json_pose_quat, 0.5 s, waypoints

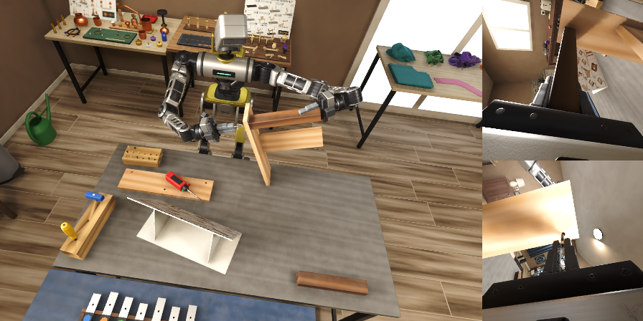R 523 101 1128, -1 94 35, 0 -35 94, 9. L 509 372 1228, 38 -87 -32, 0 34 -94, 36. Base. Camera 1331 177 1921, -63 -2 -78, -12 99 8
{"right": {"position": [0.523, 0.101, 1.128], "rotation": [0.006, 0.005, -0.569, -0.822], "gripper": 0.009}, "left": {"position": [0.509, 0.372, 1.228], "rotation": [0.159, -0.111, 0.803, -0.563], "gripper": 0.036}, "base": [0.000, 0.000, 0.000]}

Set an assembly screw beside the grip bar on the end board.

{"right": {"position": [0.523, 0.122, 1.135], "gripper": 0.000}, "left": {"position": [0.509, 0.371, 1.227], "rotation": [0.157, -0.110, 0.801, -0.566], "gripper": 0.000}}
